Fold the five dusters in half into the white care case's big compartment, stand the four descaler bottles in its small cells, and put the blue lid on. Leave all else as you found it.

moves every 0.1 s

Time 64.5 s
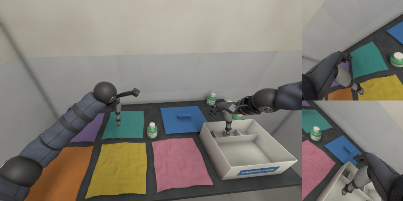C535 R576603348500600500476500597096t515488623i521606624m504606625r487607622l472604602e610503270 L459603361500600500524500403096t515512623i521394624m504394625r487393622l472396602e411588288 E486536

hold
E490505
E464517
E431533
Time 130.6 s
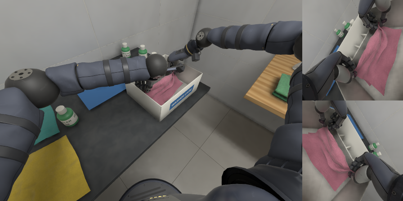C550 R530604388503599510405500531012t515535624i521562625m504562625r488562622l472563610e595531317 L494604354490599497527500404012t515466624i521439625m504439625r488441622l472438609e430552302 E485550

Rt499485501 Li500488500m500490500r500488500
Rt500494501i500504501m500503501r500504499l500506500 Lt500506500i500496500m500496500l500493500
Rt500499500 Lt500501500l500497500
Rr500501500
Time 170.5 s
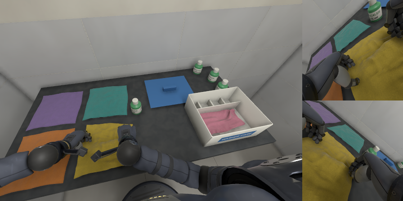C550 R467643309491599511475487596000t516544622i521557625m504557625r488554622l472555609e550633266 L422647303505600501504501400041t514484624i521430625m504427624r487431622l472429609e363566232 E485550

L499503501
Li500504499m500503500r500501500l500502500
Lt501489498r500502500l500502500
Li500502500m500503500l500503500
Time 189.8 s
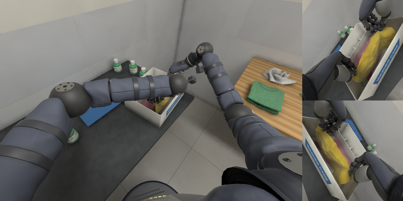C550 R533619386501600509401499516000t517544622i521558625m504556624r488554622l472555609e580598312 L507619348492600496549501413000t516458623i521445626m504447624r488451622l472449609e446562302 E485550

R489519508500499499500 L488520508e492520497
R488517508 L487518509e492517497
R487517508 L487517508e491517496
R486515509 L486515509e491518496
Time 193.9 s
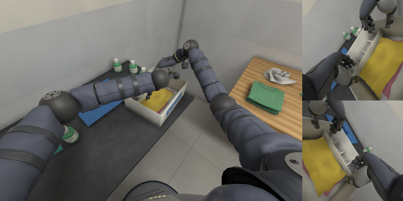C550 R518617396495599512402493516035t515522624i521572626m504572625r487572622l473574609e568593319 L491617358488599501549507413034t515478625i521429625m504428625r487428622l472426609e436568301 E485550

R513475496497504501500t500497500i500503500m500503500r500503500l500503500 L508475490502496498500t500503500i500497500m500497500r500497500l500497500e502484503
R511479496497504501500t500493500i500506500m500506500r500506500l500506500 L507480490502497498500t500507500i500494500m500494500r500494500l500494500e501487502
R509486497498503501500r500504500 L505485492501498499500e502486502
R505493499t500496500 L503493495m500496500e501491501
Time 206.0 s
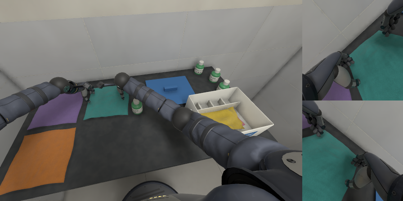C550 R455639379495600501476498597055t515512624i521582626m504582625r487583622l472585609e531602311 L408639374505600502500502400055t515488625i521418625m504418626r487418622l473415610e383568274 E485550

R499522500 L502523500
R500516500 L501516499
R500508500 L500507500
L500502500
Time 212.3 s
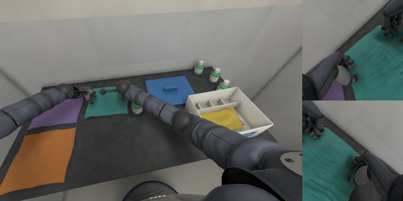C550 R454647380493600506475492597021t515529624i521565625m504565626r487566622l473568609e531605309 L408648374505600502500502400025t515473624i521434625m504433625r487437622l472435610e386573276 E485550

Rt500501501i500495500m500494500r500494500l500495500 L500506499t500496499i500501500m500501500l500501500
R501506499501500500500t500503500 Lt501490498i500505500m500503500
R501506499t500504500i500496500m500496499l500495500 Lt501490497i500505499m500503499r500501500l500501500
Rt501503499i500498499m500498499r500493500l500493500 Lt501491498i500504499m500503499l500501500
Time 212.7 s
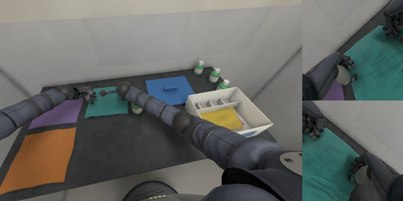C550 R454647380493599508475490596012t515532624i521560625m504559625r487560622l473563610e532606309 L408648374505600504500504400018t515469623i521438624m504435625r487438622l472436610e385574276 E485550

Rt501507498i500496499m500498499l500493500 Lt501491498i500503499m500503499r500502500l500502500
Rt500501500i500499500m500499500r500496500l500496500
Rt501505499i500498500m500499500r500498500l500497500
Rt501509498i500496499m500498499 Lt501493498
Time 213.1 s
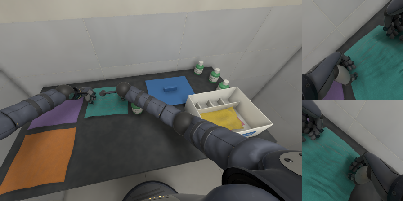C550 R454647380493599508475490596010t515533624i521558625m504558625r487555622l472557610e532606309 L408648374505600504500504400014t515467623i521440624m504437624r487440622l473438609e385574276 E485550

Rt501510497m500497499r500498500 Li500501500m500501500r500501500l500501500
hold
Rt500504499m500499500l500499500
Rt500499501i500501501m500501501 Lt500498500i500500501m500500501l500501500
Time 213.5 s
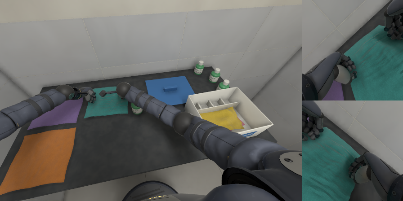C550 R454648380493599508475490596000t516540622i521555624m504555624r487553622l472555610e532606309 L408648374505600504500504400006t516462622i521442623m504439623r487441622l473439609e385574275 E485550

Rt500497502i500502501r500499500
Rt500496502l500499500 L500505501r500501500
Rr500498500l500498500 L500506501500500500500t500499501r500502500l500501500
Rm500500501 Lt500496499i500501500m500501500l500502500
L499506500
Lt500495499r500501500
Lm500502500
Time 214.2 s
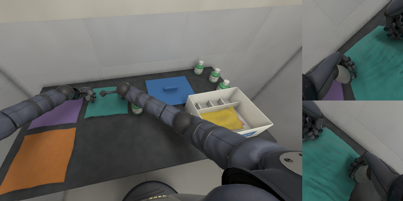C550 R454648380493599508475490596001t516540623i521556625m504555625r487551622l472553610e532606309 L408648374505600505500505400005t516462622i521443624m504439624r487443622l473441609e385574275 E485550

hold
Rt499496501r500499500 Li500501500r500501500l500501500
Lt500495499i500502500m500503500
L499506500503499500500t500493498r500501500
L499505499507499500500i500502500r500501500l500501500
L499505499507500500500t500492497i500502499m500503499r500502500l500502500
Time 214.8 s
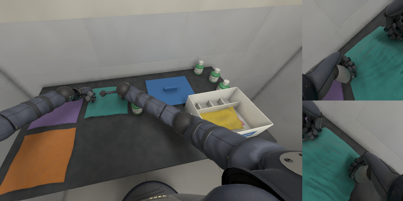C550 R454648380493599508475490596001t516540623i521556625m504555625r487550622l472553610e532606309 L408648374505599509501509400003t516461623i521445624m504441625r488444622l473442609e384575273 E485550

L499504500504500500500
Lt500493498i500503499m500503499
hold
hold
hold
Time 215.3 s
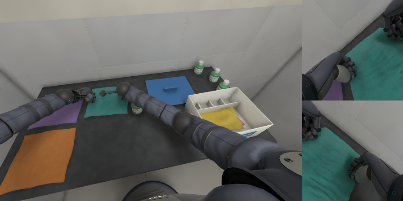C550 R454648380493599508475490596001t516540623i521556625m504555625r487550622l472553610e532606309 L408648374505599513501513401001t516459622i521445624m504442624r488446622l473444609e383576272 E485550

R500503501 Lm500502500r500501500l500501500
R500501501 L500502501
R500499501t499496501r500501500 L500501501t500493498
R500498501497500500500t499489502i500508501m500509501r499509501l498508502 L500499500i499503499m500502499
R500498501495500499500t499477502i500521502m500517501r499525502l498520503 L500497500m500502499
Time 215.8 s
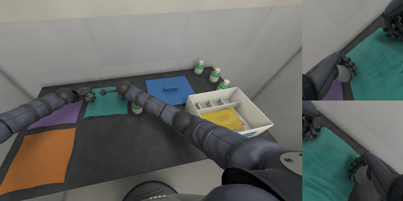C550 R454647380493600505475493597011t515533624i521560625m504559626r487555623l471557611e532605309 L408647373505599513501513401000t516456622i521446624m504444624r488447622l473445609e383575271 E485550

R500499501495500499500t500471501i500526501m500527500r499533500l500531500 L500495500r500501500l500501500
R500500500495500499500t500474500i500521500r501524499l502527498 L500493500m500502500
Rt501480498i500513499m500515499 L500492500t501496499i500504499
Rt500489498m500508499r501507499l501508498 L500492500
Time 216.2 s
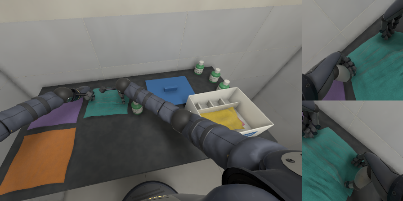C550 R454647379494600500475499597066t515504624i521586626m504584625r487584622l472588610e530603310 L408644373505599513501513401000t515455622i521445624m504446624r488448622l473446609e382574271 E485550

Rt500498499l501503499 L500495500t500503502i500501501m500503501r500505500l500505500
Rt500503500m500502500 Lt500503502i500502501r500501500l499503500
Rt500504501 Lt500502502i500503501m500503501l500501500
L500500500i500503500m500500501
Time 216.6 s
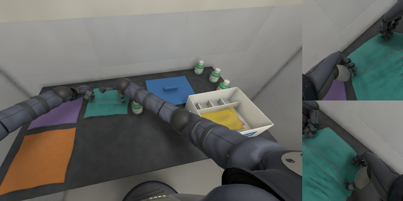C550 R454647379494600500475499597067t515506624i521587626m504587625r487588622l473590609e530603310 L408644373505599513501513401000t515459624i521446626m504449625r488449622l473448610e382574271 E485550

Lt500496499i500503499m500501500
Lt501495498i500503498m500501499l500499500
R500499500 L500500500499500500500t500499499i500500499m500499499r500497500l499497500
R500498500 Lt500504500i500497500m500495500r500494500l500495500
R500497500 L500500500498500500500t500512501i500490501m500488501r500493499l498489500
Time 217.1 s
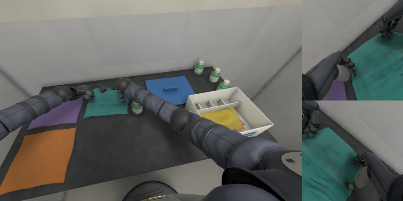C550 R454647379494600500475499597066t515506625i521587626m504587625r487588622l473590609e530603310 L408644373505599512501512401000t515458623i521446625m504447625r488446622l472445610e382573271 E485550

R500497500 L500500500498500500500t500508501i500494500m500493501r500493500l499493500
R500497500 L500499501498500500500t500511501i500490500m500490500r500491500l500493500
R500497500 L500500500t500504500i500497500m500496500r500494500l501495500
R501498499 L500500500498500500500t500509500i500491500m500491500r500490500l500492500
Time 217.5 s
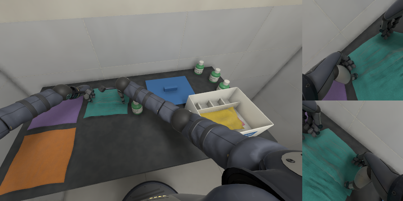C550 R454646379494600500475499597066t515506625i521587626m504587625r487588622l473590609e530603310 L408644373505599509501509400019t515470625i521436625m504436625r488437621l472436610e383573272 E485550

R501498499 Lt500504500i500497500m500497500r500496500l500495500
R501499498 L501500501498500500500t500509500i500492500m500492500r500491500l500491500
Lt500504500i500497500m500497500r500497500l500496500
R500500498 L500500500499500500500t500508500i500492500m500492500r500492500l500491500
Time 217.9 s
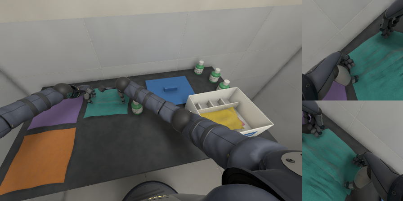C550 R455645379494600500475499597066t515506625i521587626m504587625r487588622l473590609e531603310 L408644374505600507501507400033t515477625i521429626m504429625r487428621l472427610e383572273 E485550

L499500500498500500500t500503500i500497500m500497500r500497500l500497500
R500499498 Lt500508500i500492500m500492500r500492500l500492499
L501500500498500500500t500504500i500497500m500497500r500497500l500497499
R501500499 L501501500t500508500i500492500m500492500r500492500l501494500
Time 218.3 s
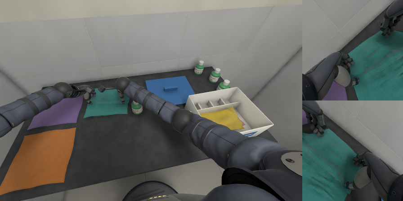C550 R455645378494600500475499597066t515506625i521587626m504587625r487588622l473590609e531604310 L408644373505600504501504400047t515484625i521422626m504422626r487422621l472420609e384572274 E485550

R501501498 L500502501498500500500t500503500i500497500m500497500r500497500l500497500
L499503501t501508500i500492500m500492500r500492500l501494501
R500500498 L500503500499501500500t501504500i500496500m500497500r500497500l500496500
L501503500t500509500i500492500m500492500r500492500l500493499
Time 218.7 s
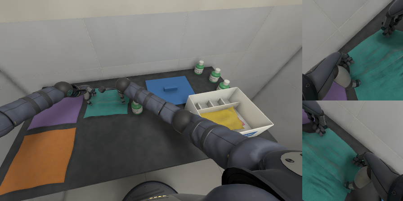C550 R455645378494600500475499597066t515506625i521587626m504587625r487588622l473590609e531604310 L408645374505600502501502400058t515490625i521417626m504416626r487416622l473413610e385572275 E485550

R500499498 L500503500499500500500t500506500l500495498
R500499498 L500503500
hold
Li500499500
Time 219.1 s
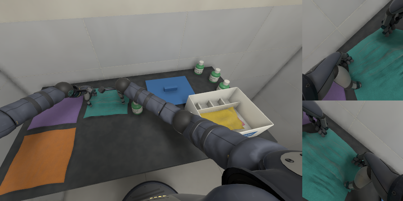C550 R455645377494600500475499597066t515506625i521587626m504587625r487588622l473590609e532604309 L408646374505600501500501400072t515497625i521410626m504410626r487410622l473410609e386573275 E485550

Ll499497499
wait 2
L500502500
L500505500
L500507500
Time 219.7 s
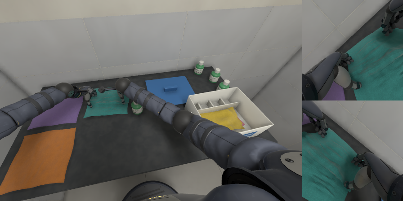C550 R455645377494600500475499597066t515506625i521587626m504587625r487588622l473590609e532604309 L408647374505600501500501400072t515497625i521410626m504410626r487410622l473409609e386574275 E485550

L500505500
L500505499500500501500
Lm501499500
R500501500 L500505499500500500500
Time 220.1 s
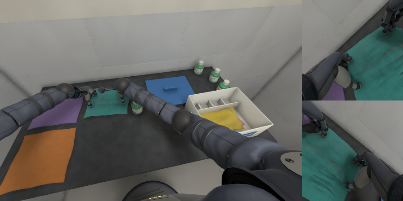C550 R455645377494600500475498597066t515506625i521587626m504587625r487588622l473590609e531604310 L408648374505600502500502400072t515497624i521410626m504410625r487410622l473409609e386574276 E485550

Lt500499500
Lm500498500
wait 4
Lt500495500i500504500m500505501r500505500l499504501
Lm500505500
Li500504500
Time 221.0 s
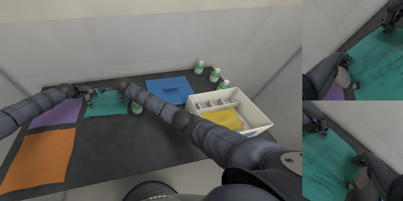C550 R455645377494600500475499597066t515506625i521587626m504587625r487588622l473590609e532605310 L408648374505600502500502400070t515497624i521413626m504411625r487413622l473414610e386574276 E485550

Lt500497500i500499500m500501500r500503500l500500499
L500504499t500491500i500502500m500502500r500503500l499499499
Lt501487500i500504500m500503500l499499498
L500504500t501486500i500506500
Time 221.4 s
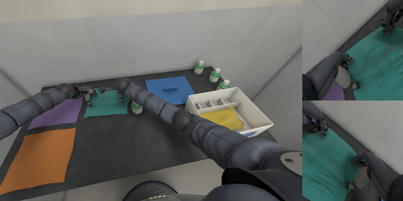C550 R455645377494600500475498597066t515506625i521587626m504587625r487588622l473590609e532605310 L408648374505600502500502400068t515496624i521414626m504411625r487416622l473418611e386574276 E485550

Lt501486500i500505500m500505500r500502500l499499498
Lt501487500i500504500m500506500r500503500l500501499
Lt501489500r500504500l500503500
Lt501492500r500504500l500503500
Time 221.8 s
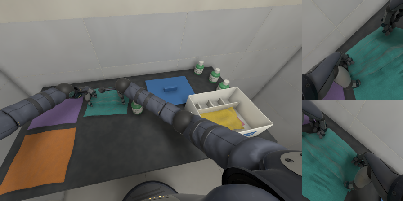C550 R455645377494600500475498597066t515506625i521587626m504587625r487588622l473590609e532605310 L408648374505600502500502400058t515491624i521420626m504415625r487419622l473417609e386574276 E485550

Lt500494500m500503500r500503500l500503500
Lt500495500i500499500r500502500
Lt500496500
Lr500501500
Lt500496500i500499500
L500505500501500500500t501493500i500501500
Lt501488499i500503499m500503499
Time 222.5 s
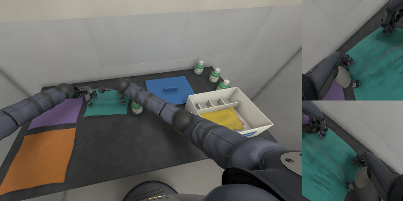C550 R455645377494600500475498597066t515506625i521587626m504587625r487588622l473590609e532605310 L408648374505600502500502400058t515491624i521420626m504417625r488423622l473421609e386574276 E485550

Lt501485499i500504500m500504500
Lt501485499i500504500r500501500l500501500
Lt501485499i500503500m500503500r500502500l500502500
Lt501485499i500504500m500504500r500503500l500503500
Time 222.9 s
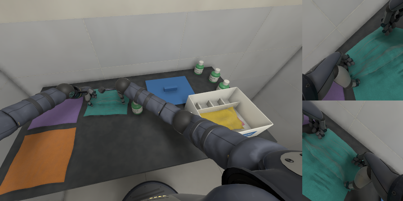C550 R455645377494600500475498597066t515506625i521587626m504587625r487588622l473590609e532605310 L408648374505600502500502400049t515487624i521424625m504420625r488424622l473422609e386574276 E485550

Lt501486499m500504500r500503500l500503500
Lt501488499r500503500l500503500
L499505501502500500500t501490499m500502500r500503500l500503500
Lt501488498i500503499m500503499r500503500l500503500
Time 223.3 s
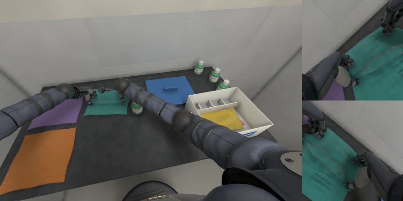C550 R455645377494600500475498597066t515506625i521587626m504587625r487588622l473590609e531605310 L408647374505600502500502400043t515484624i521427625m504424625r488427622l473425609e386574276 E485550

Lt501486498m500504499
L500504502t501486498i500503499r500502500l500502500
L500504502i500502500m500502500
L500501501500500500500t500501501i500498501m500499501r500499500l499500500
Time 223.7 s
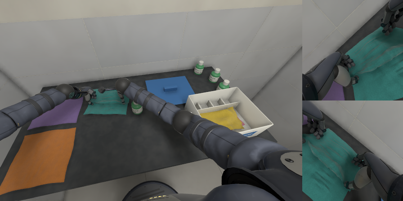C550 R455645377494600500475498597066t515506625i521587626m504587625r487588622l473590609e532605310 L408648374505600503500503400033t515477623i521431624m504428624r488430622l473428609e386574275 E485550

Lt500498501i500500501m500500501r500502500l500503500
Lt500494499i500503500m500502500r500503500
Lt501490498i500506499m500504500r500504500l500504500
Lt501489498i500506499r500503500l500503500
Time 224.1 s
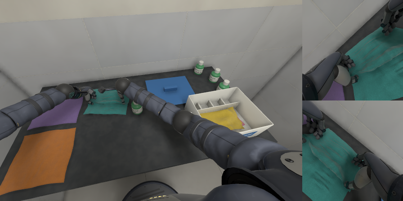C550 R455645377494600500475499597066t515506625i521587626m504587625r487588622l473590609e532605309 L408648373505600502500502400027t515473623i521433625m504429625r488433622l473431609e386574275 E485550

Lt501494499r500503500l500503500
Lt500500501i500501500m500503500r500503500l500503500
Lt499502501r500503500l500503500
Lt499503501
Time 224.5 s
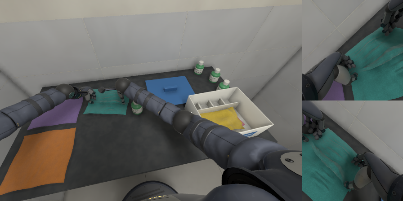C550 R455645377494600500475499597066t515506625i521587626m504587625r487588622l473590609e532605309 L408648374505600503500503400020t516469623i521436624m504431625r488437622l473435609e386574275 E485550

Lr500502500l500502500
Lt500503501
L500502500i500499501
L500504499501500500500t500503501
L500505499
Lt500504500i500498500m500499500r500496500l500496500
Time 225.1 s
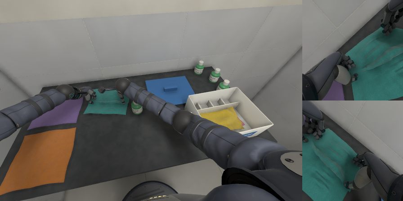C550 R455645377494600500475498597066t515506625i521587626m504587625r487588622l473590609e531605310 L408648374505600504500504400021t515470624i521435625m504432625r488438622l473436609e385574275 E485550

L499505500500500500500t500507501i500496500m500498500r500492500l500492500
Li500495500m500497500r500491500l500491500
Lt500508501
L500505499t499509501
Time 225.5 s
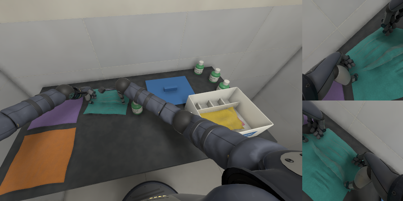C550 R455645377494600500475499597066t515506625i521587626m504587625r487588622l473590609e531605310 L408648374505600504500504400026t516471623i521430625m504430625r488429622l473427609e385574275 E485550

Lt499503501i500501500r500506500l500506500
Lt500498500i500503499m500501500
Lt500493499i500505499m500502500
Lt501492499i500505499m500503500
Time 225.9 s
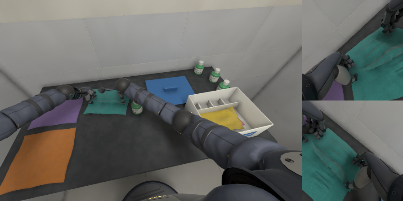C550 R455645377494600500475498597066t515506625i521587626m504587625r487588622l473590609e531605310 L408648374505600504500504400025t515470623i521432625m504429625r488434622l473432609e385574275 E485550

hold
Lm500503499
Lt500494499i500502500m500504499r500501500l500501500
Lt500495499
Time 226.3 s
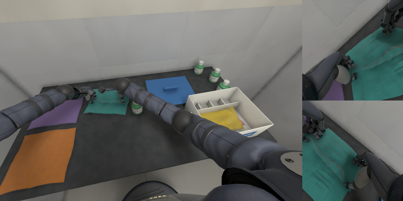C550 R455645377494600500475498597066t515506625i521587626m504587625r487588622l473590609e531605310 L408648374505600504500504400017t516466623i521436624m504431625r488435622l473433609e385574275 E485550

Lt500497499r500502500l500502500
Lt500499500m500502500
Lt500501501i500498501
L499505500502500500500t500502501m500501501r500501500
Lt500498500i500501500m500502500l499501500
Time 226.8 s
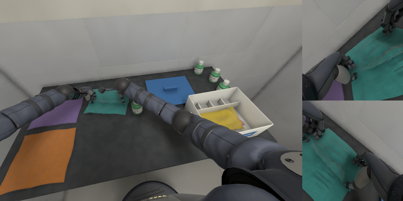C550 R455645377494600500475498597066t515506625i521587626m504587625r487588622l473590609e531605310 L408648374505600505500505400017t516466623i521436625m504433625r488437622l473435609e385575274 E485550

L500505499501500500500t500493498i500504499m500503499r500501500
L500505500t500493498r500501500l500502500
Li500503499
Lm500501500r500501500
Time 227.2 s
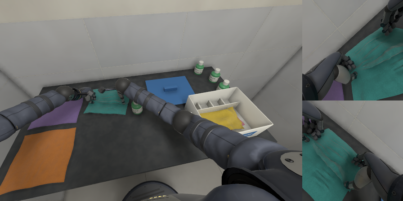C550 R455645377494600500475498597066t515506625i521587626m504587625r487588622l473590609e532605310 L408648373505600506501506400011t516464623i521440624m504435624r488439622l473437609e384575274 E485550

Lt500494499
Lt499506502i500499502m500502502r500499500l500499500
L500505502501500500500m500503501r500499500
L500505501503500500500t499502501i500497501m500499501r500501500l500501500
L500505499503500500500t500494499i500502499m500500499r500504500l500503500
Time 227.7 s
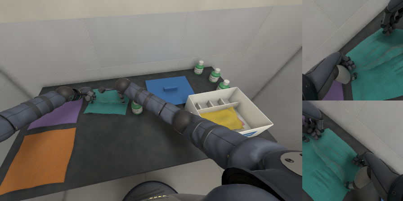C550 R455645377494600500475498597066t515506625i521587626m504587625r487588622l473590609e531605310 L408648374505599509501509400013t515466624i521438625m504437625r488439622l473437609e384575273 E485550

L499506499t501489497i500505498m500501499
hold
L500501502t499504501i500498501m500501501r500499500
Lt499501501i500499501m500499501r500501500l500501500
